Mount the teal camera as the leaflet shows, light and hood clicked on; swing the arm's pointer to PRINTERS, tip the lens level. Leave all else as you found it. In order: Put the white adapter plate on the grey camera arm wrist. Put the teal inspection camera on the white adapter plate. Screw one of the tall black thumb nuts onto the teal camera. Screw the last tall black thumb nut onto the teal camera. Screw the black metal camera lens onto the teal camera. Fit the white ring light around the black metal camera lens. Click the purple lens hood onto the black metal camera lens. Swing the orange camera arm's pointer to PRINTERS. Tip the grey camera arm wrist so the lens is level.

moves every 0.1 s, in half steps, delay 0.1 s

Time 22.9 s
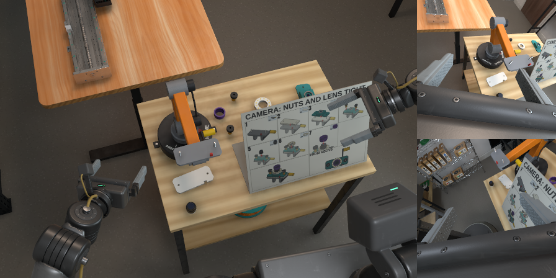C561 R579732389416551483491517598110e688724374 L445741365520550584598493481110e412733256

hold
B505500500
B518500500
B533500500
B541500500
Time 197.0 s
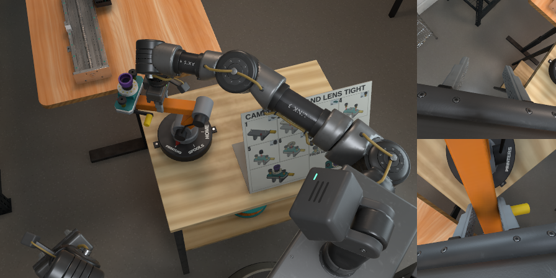C561 R463781438500600500477500403038e517702408 L412741316454577544569500572060e430672228

hold
hold
hold
R501500499
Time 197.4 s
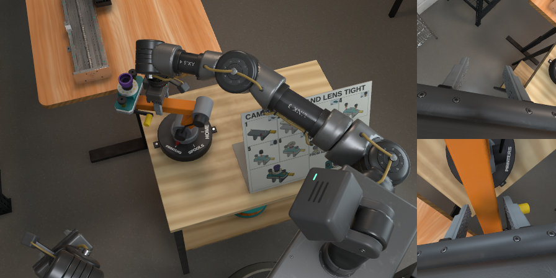C561 R463781437500600500477500403058e517702408 L412741316454577544569500572060e430672228

hold
R500486500 L503504508497504503482
R500466500e503472497 L510514524493512504500
R504444501500498500503e508456500 L520526551486522511500
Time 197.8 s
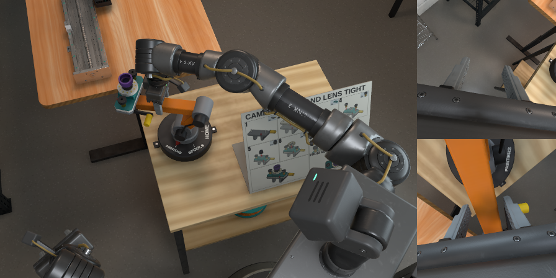C561 R463780437500600500477500403058e517702408 L412741317454577544571502571050e430672229

R514430506500492497500e511444497 L530540578479534518500
R534432514500470492500e508448494 L537550599476546527500
R558444524500440483500e510446493 L540556613476552533500
R576458531501416476500e520442500 L540556616482554538500
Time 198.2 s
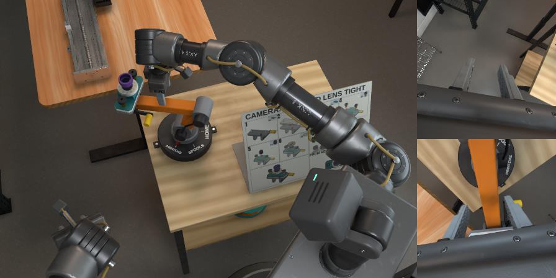C561 R467767439503600500490501400061e519692407 L418749333454577545584521550042e428671247

R589462538506404472500 L542558619486556542500
R593462542510400473500 L542554619493556544500
R596462545514398475500 L545552622500556545500e499570592
R592464544517402477500e579426534 L545550619507556544500e492584562
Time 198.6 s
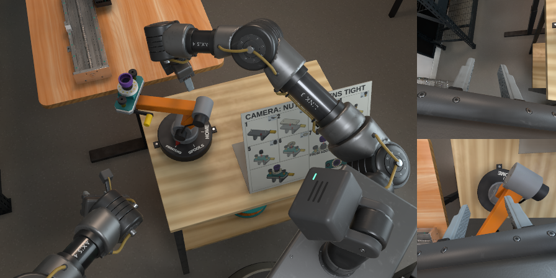C561 R484760447518598512553501415061e526679409 L426761356453568556586549514042e428679272

R583466541521406482500e592442547 L544548615513554541500e483598534
R572468538521414487500e600454549 L538544603517550537500e480604511
R565468537521418490500e608464551 L537540596521548533500e482604504
R559470534521424493500e610470545 L535536589524546530500e487612501
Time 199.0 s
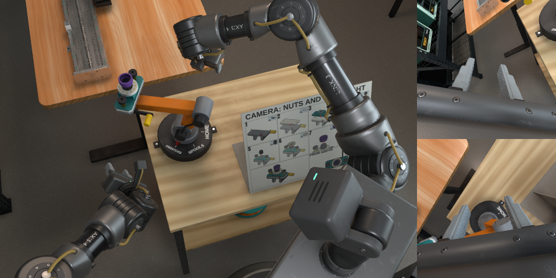C561 R501753455513592536593501464061e544666417 L436771379461551577570570490042e426696282

R559470534521422496500e627482551 L537534593527548527500e496628507
R566468535524414501500e667508565 L542540605535554527500e513640524
R569466538525408506500e704544576 L545540610541558524500
R566468535524412507500e714574566 L547536603542556520500
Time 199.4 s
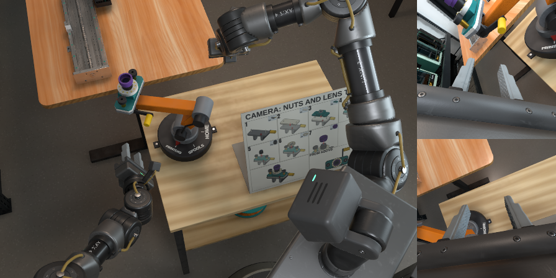C561 R513747461489585552598501521061e571662428 L444779399483529594552584484042e426720286

R555472530520426508500e685588544 L540524588537544514500
R538480518513448507500e640580524 L525518568524528507500
R520486508508468506500 L511512557511514503500
R506492500 L503506554506504500500
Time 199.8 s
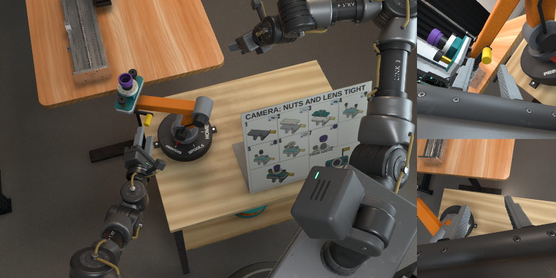C561 R523742467461577550579501562061e607678437 L451784416507509599541590489042e435738297

L501506552
R500500500500500500500 L503504551
L501502538500500500460
L501500518500500500460
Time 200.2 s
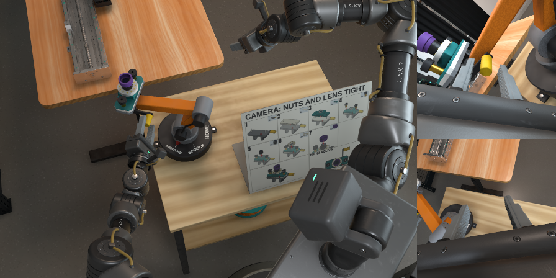C561 R523741467458576549576500565061e612681437 L452785426508507599541591490042e443744305

L499500504500500500461
hold
hold
hold
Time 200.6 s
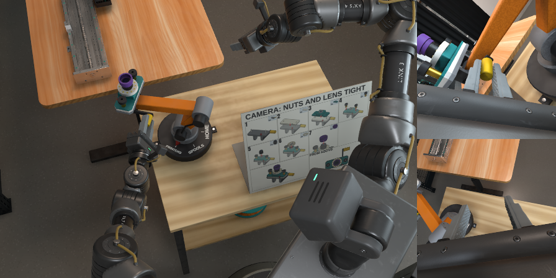C561 R524741467458576549576500564061e612681437 L452785428508507599541591490020e445745307

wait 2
L499494499496500490500
L499486499494500477500
L496474499490500462500
L493462501486500449500
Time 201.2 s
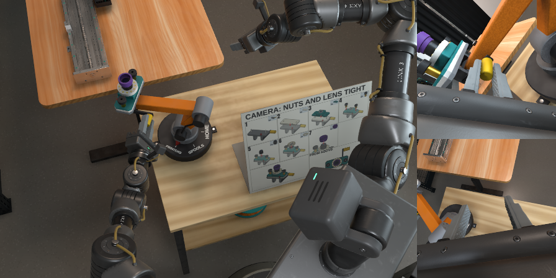C561 R523741467458576549576500564061e612681437 L452785428509508599547588489019e445744306

L487448501487498442500
L484448501486498441500
L479452501487500442500
L475456503489500443500
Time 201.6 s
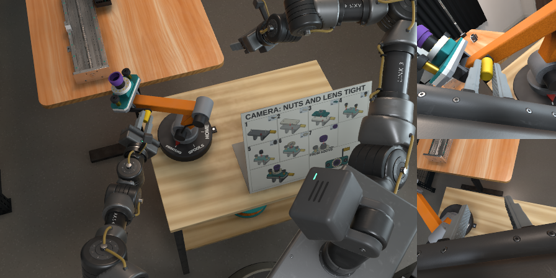C561 R524741467458576549576500564061e612681437 L451779428513514598576562481019e441740304

L470460504489500443500
L466462506489500443500
L463466506489498443500
L459470507489498443500
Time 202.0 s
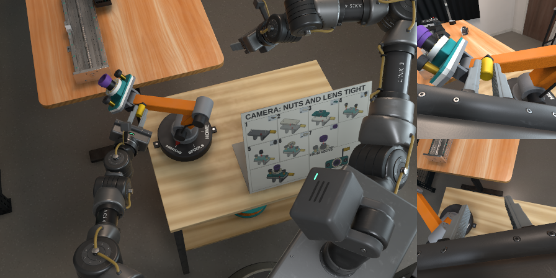C561 R524741467458576549576500564061e612681437 L447773429520518596594524476019e439738303

L456476507489498443500
L455480509489498443500
L453486507489496443500
L453490507490496445500
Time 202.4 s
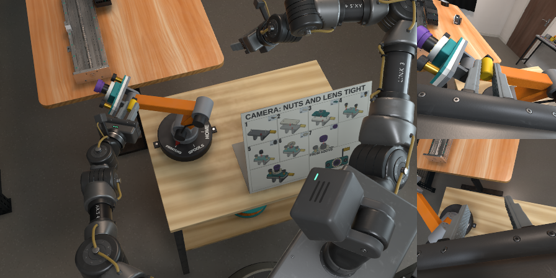C561 R524741467458576549576500564061e612681437 L441769431527518594595483476019e441738305

L460496506491496455500
L467498504494496469500
L477500503499498484500
hold
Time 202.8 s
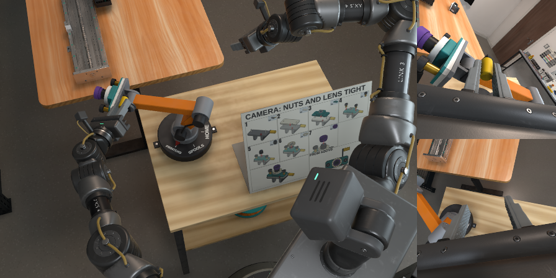C561 R524741467458576549576500564061e612681437 L435767432532516593585451479020e447739311

L490502499501498501500
hold
hold
hold
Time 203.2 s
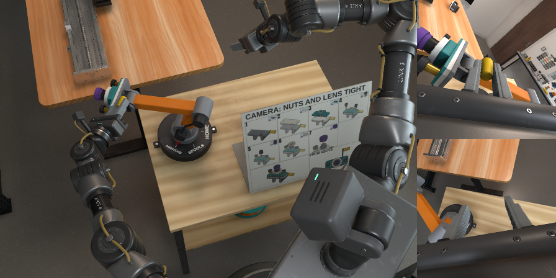C561 R524741467458576549576500564061e612681437 L435767432533515593584449479019e448739312

L496500499500498500525
L500500497500500500500
L501500499
L503500497
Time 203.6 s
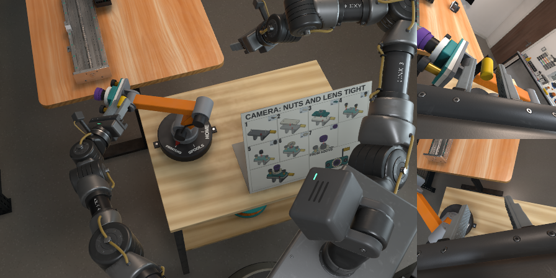C561 R523741467458576549576500565061e612681437 L435767432533515593584449479042e447739312

L496496482
L489492460500500500535
L479488434
L474484415499498499500
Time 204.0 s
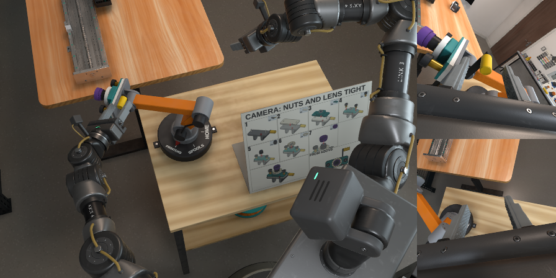C561 R524741467458576549576500564061e612681437 L434767427533515593584449479066e443739307

L472480401490490501500
L476476394482480504500
L480470384476474504500e433442366
L480470378473470504500
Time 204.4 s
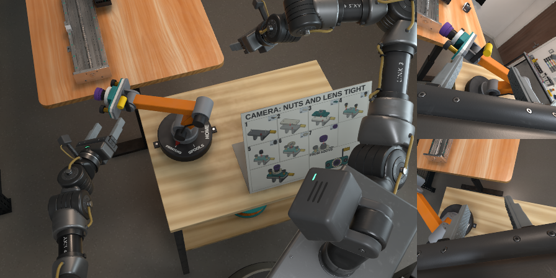C561 R523741467458576549576500565061e612681437 L428763408523524594586449492079e427735284

L479470377472470506500
L479472377470472507500
L479472377469472509500
L477472376469472509500
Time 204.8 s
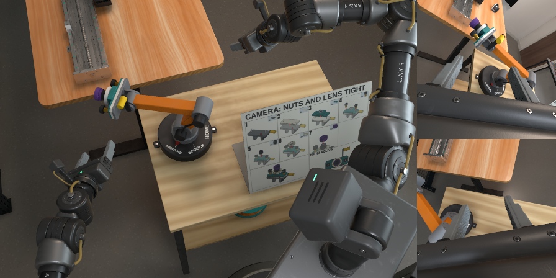C561 R523741467458576549576500564061e612681437 L424757383502542591587454519079e419723260

L479472374470472510500
L479470374467474510500e504416434
L479470374467474510500e510410445
L477468373466472511500
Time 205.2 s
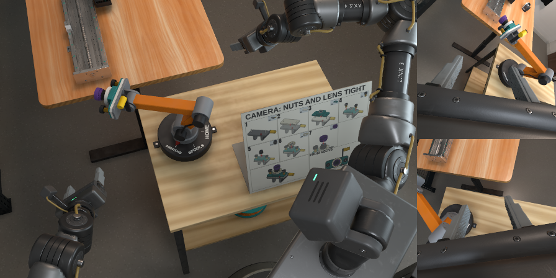C561 R523741467458576549576500564061e612681437 L420751358483559579584466543079e418708243

L479470371466474511500
L477468373466474511500
L479470377467476513500
L480472387469478511500e525426477
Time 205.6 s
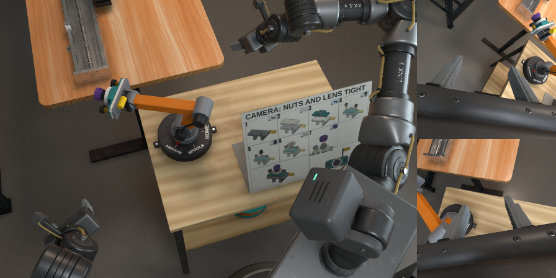C561 R523741467458576549576500564061e612681437 L415745332465571561576484563079e421693233

L486478412476482510500e525428483
L489484441482486507500e521442493
L493492470e513466499
L496496490
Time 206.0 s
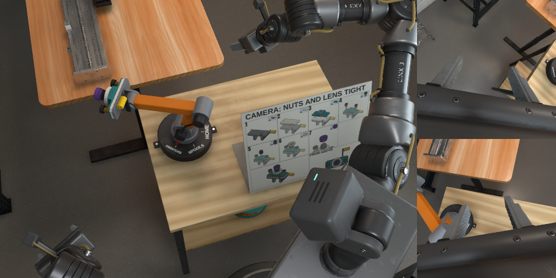C561 R524741467458576549576500564061e612681437 L413741316454576546570499572079e426681228

L499500499
hold
hold
hold
hold
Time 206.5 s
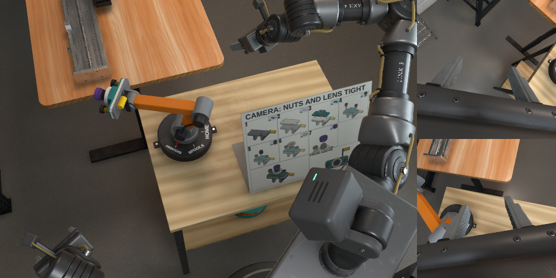C561 R523741467458576549576500564061e612681437 L412741316454577545569500572079e426679228

L501500501
hold
L501500501
hold
hold
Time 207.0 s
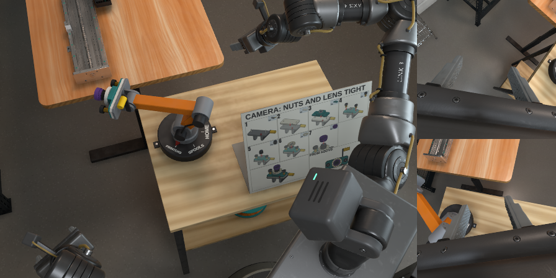C561 R523741467458576549576500564061e612681437 L413741316454577545569500572079e426679229

hold
hold
hold
hold
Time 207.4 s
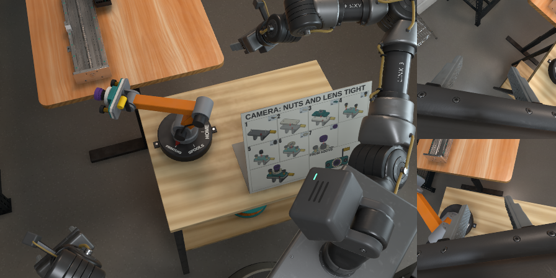C561 R523741467458576549576500564061e612681437 L413741316454577545569500572079e426679229

hold
hold
hold
hold
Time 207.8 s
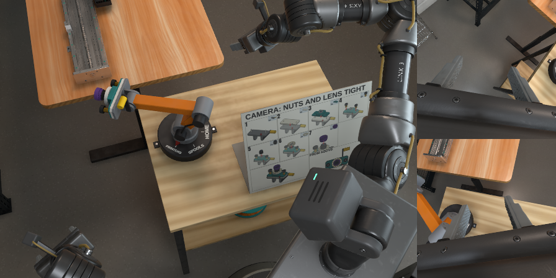C561 R523741467458576549576500564061e612681437 L413741316454577545569500572079e426679229

done
